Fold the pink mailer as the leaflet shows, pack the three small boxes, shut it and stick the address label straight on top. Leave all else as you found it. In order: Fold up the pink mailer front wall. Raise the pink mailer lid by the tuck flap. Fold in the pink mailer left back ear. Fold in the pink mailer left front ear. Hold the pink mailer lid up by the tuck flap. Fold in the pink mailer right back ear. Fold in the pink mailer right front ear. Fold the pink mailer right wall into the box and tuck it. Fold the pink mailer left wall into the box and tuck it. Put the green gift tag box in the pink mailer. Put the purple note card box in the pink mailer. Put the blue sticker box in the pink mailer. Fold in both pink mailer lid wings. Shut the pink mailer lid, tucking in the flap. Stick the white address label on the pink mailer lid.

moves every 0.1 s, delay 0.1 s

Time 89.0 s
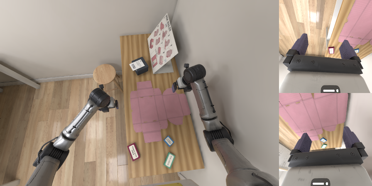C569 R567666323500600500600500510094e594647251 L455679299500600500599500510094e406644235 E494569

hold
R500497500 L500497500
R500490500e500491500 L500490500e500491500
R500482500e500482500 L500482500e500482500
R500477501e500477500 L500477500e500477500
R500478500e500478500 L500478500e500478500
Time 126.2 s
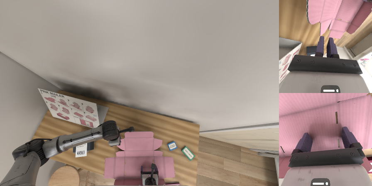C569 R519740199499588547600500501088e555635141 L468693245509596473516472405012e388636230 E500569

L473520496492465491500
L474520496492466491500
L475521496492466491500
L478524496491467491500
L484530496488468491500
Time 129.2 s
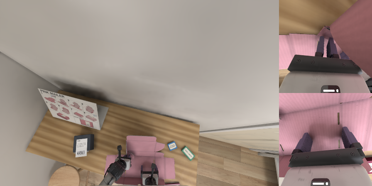C569 R519740200500588547600500500088e555635142 L483736217524593527597477494012e430644155 E500569

L500500499500498505500
L487486486490500498500
L480472472480501493500
L476466465477502491500
L475467463480502491500
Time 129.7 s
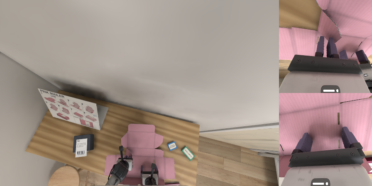C569 R519740200500588547600500500088e555635142 L482731213517597517598483498012e432641151 E500569

L470474462488501495500
L466482459496501498500
L469490456
L474495453501500500500
L483501449
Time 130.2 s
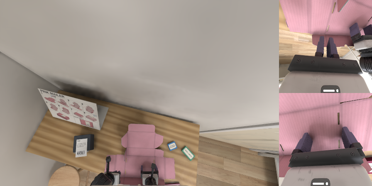C569 R519740200500588547600500500088e555635142 L467719192526597499597474500012e411627142 E500569

L492508448
L497519456
L498529468500500500500
L499536490502500500500
L500537511504500500500
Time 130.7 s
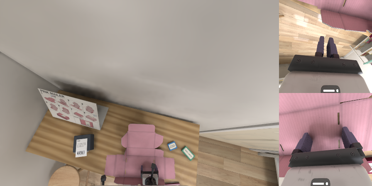C569 R519740200500588547600500500088e555635142 L462726169526597500597474500012e411618134 E500569

L502523527507500500500
L503508534509500500500
L506499535507500501500
L513496535504500500500e507513509
L523496527502500500500e514513508
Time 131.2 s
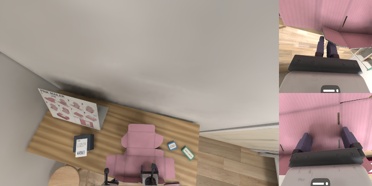C569 R519740200500588547600500500088e555635142 L464736182526596512597474497012e417628140 E500569

L530498517e523511503
L535499505
L535500496
L539502488
L523503484
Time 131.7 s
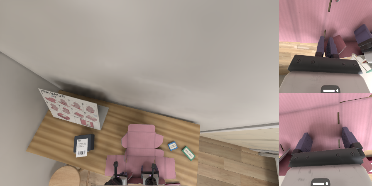C568 R520742203499588547600500501088e556637145 L480736193526596513597475496012e430634144 E500569

L509502487
hold
hold
L499500499
hold
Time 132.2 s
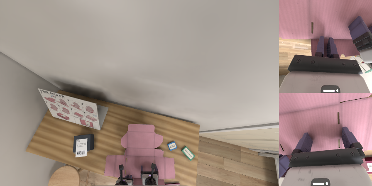C569 R519740199500588547600500500088e555635142 L486736185526596513597474497012e435632139 E500569

hold
hold
L498501498
hold
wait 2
L498478507504501504532
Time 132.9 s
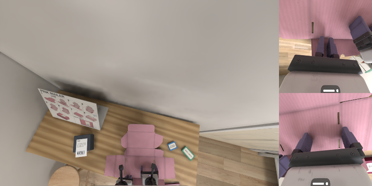C569 R519740199500588547600500500088e555635142 L486736185526596513597474497012e435632139 E500569

L496459515509501509500
L487460513515499514500
L477475509519498516500
L477500502516498512500
L483522499512498508500
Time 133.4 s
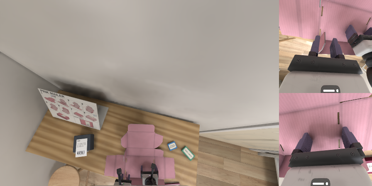C569 R519740199500588547600500500088e555635142 L480721190507593535600495494037e446619127 E500569

L491535499
L498537498
L499524503
L500509506
L499502512e492508505
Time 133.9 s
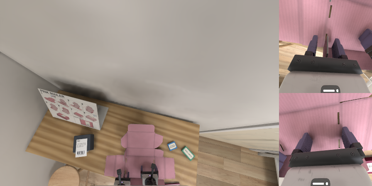C569 R519740199500588547600500500088e555635142 L477736191502591542600500495044e461623133 E500569

L500500516e488510506
L500500519e488511507
L500502521e490513509
L499504519e493512510
L500505516e496511510
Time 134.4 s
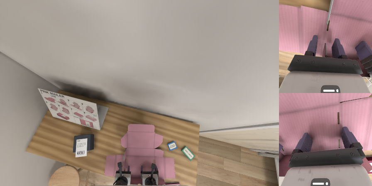C569 R519740199500588547600500500088e555635142 L477737199502591542600500495044e456629136 E500569

L499504511e497508508
R500505499 L499503507e498506505
R500485501 L499503503e500504503
R500462504 L500503501e501502502
R501448508498496499500 L501502500e502501502
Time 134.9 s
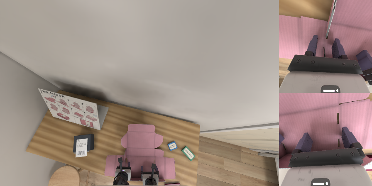C569 R519735200500588547600500501088e556634140 L477738205502591542600500495044e455632140 E500569

R503446510496492498500 L501503500e502501502
R506447513492485496500 L501503501e503501502
R508449515488478494500 L501504501e503501503
R508449517484473493500 Le504501502
R508449518483470493500
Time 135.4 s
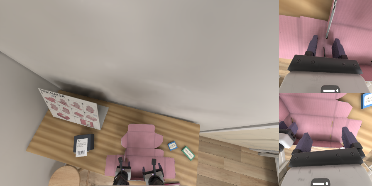C569 R522707206496594533596495526088e573629136 L477739205502591541600500495044e455633140 E500569

R509451519482469493500
R508455522482469494500e511531543
R503466532483468496500
R498481543484469498500
R492497549487473501500
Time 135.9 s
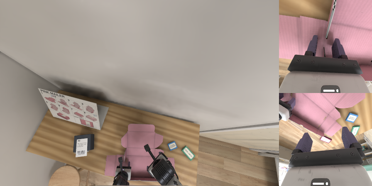C569 R525686220497600500567502574088e582643156 L477739205502591541600500495044e454633140 E500569

R490508551489477503500
R489513550490480503500
R489514551491481504500
R488515551491481504500
R489515550491482504500
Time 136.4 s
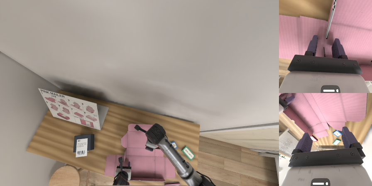C569 R520691247496598479531521593088e574657191 L477739205502591541600500495044e454633140 E500569

R488515550491482504500e482501558
R490514546492483503500e482497553
R493508529496489502500
R498503510
hold
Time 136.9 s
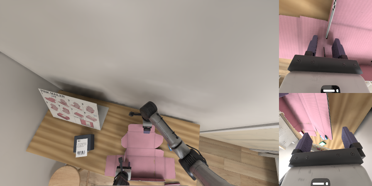C569 R514697268499594466504534594088e566658220 L477739205502591541600500495044e455633140 E500569

hold
hold
hold
R500513495500500500478
R499526491
R499531488
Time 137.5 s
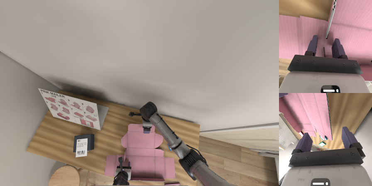C569 R514699267499594466504534594088e566658219 L477739205502591541600500495044e454633140 E500569

R499528490
R499517494
R500506498
hold
hold
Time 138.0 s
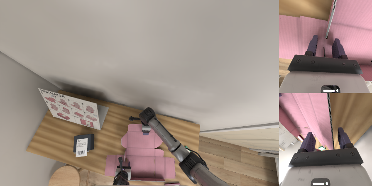C569 R513711263499594466504534594066e566658216 L477739205502591541600500495044e454633140 E500569

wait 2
R501500500500500500460
R501500500500500500460
R500500500500500500460
R500500500500500500460
R501500500500500500460
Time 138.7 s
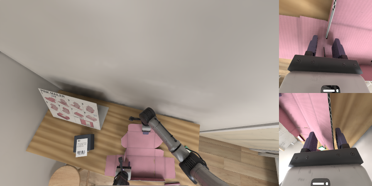C569 R513711263499594466504534594050e566658216 L477739205502591541600500495044e454633140 E500569

R501500501500500500460
R501500500500500500464
R500500500
hold
hold
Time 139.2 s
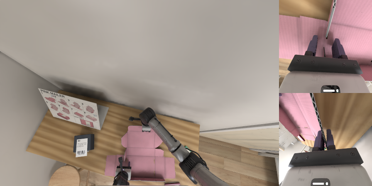C569 R513711263499594466504535594007e566658216 L477739205502591541600500495044e454633140 E500569

hold
hold
R501493498504501500500
R501482490510501499500
R500475481513501499500
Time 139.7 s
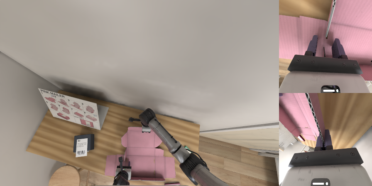C569 R513709261499595468504532595002e567658215 L478739206502591541600500495044e455633141 E500569

R499473477511501500500
R499473473508501500500
R499473469507500500500
R499474464506500500500
R499475459506500500500e508496465
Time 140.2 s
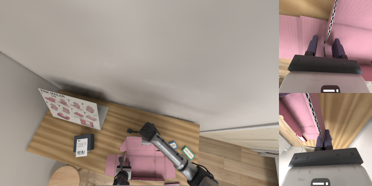C569 R513695246500599485504515599002e574658201 L478739206502591541600500495044e455633141 E500569

R498478454506500500500
R498483448506500500500
R498490444506500500500
R498496440506500501500
R497501446504500501500
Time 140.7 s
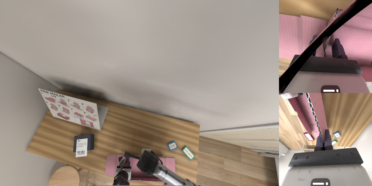C569 R512687219501600497505503600002e580655181 L478739206502591541600500495044e455633141 E500569

R498503461502499501500
R498503478500499501500
R499502490
hold
hold
